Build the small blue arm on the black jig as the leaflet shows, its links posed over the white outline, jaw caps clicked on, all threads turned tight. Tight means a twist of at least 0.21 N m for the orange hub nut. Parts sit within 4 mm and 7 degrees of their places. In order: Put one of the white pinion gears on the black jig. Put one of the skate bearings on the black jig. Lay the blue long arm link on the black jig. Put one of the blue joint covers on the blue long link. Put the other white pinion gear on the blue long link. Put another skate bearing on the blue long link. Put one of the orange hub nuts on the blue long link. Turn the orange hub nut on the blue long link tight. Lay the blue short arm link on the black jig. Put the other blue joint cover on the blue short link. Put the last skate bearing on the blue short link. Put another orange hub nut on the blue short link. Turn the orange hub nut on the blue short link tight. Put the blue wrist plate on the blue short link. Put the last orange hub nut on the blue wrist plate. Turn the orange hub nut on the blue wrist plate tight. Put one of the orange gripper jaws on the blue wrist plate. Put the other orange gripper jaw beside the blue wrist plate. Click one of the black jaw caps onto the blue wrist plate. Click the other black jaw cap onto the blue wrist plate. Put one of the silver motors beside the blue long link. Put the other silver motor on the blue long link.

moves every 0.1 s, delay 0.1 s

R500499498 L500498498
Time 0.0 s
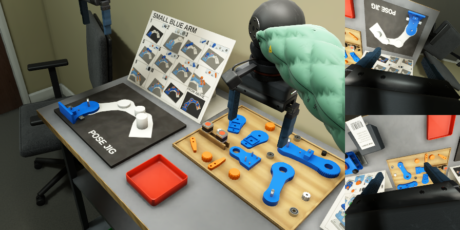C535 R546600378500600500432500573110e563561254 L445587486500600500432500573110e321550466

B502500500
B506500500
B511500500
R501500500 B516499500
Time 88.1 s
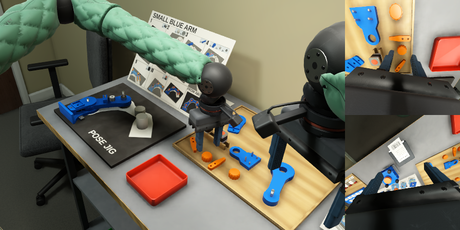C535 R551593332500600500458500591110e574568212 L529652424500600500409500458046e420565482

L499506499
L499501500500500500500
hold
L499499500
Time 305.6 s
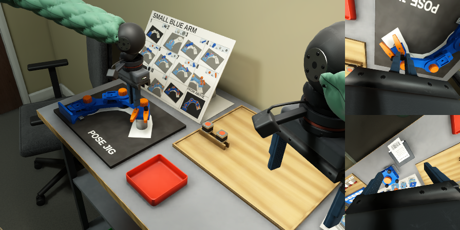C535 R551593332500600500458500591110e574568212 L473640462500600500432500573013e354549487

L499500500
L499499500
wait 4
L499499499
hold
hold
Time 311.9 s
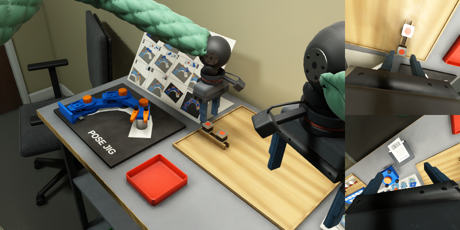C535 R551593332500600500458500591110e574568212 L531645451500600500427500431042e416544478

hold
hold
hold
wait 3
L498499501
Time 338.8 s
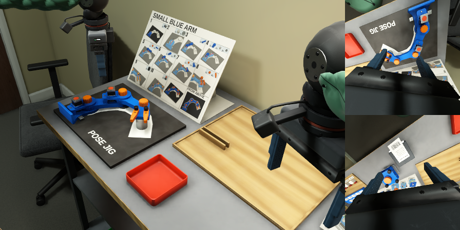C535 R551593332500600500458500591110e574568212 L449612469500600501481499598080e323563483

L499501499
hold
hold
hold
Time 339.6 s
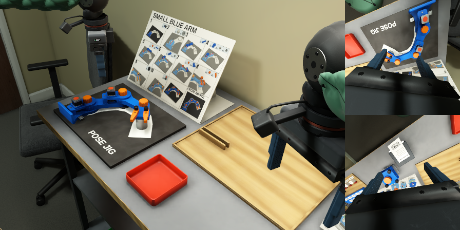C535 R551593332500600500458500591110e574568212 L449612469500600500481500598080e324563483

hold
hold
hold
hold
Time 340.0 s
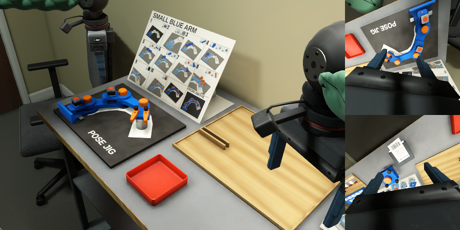C535 R551593332500600500458500591110e574568212 L449612469500600500481500598080e324563483

done
